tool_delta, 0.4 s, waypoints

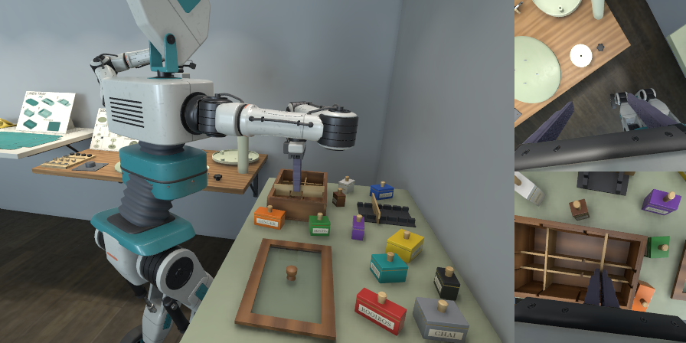R 143 397 1008, 4 100 -1, -21 0 -98, 4. L -348 204 1420, 0 100 0, 78 0 -62, 128. Camera 480, 1 32 95, 100 -2 0

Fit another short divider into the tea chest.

R499500508500497500496 L500500500
